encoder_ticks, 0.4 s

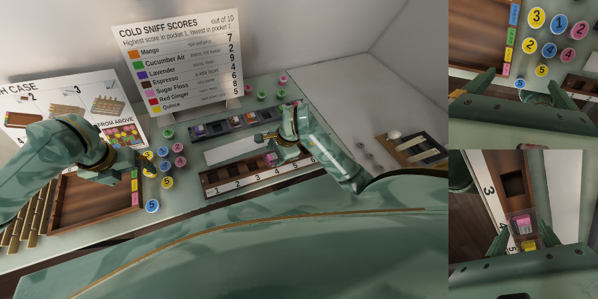R joints 2 33 -13 134 147 156 57, 301 -270 66, 0 -1 -100, 100 1 0, 60. L joints 47 47 -52 133 117 -139 124, 341 201 142, 0 0 -100, 0 -100 0, 110. Torso joints 337. Base. Camera 127 -19 574, 44 -14 -89, -30 -95 0
2072,2428,1905,3571,3724,3825,2694,60,2579,2582,1452,3562,3375,469,3454,110,337,0,0,2048

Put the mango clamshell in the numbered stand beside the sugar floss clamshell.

2258,2411,1847,3413,3734,3857,2647,60,2579,2583,1452,3562,3375,469,3454,110,337,0,0,2048
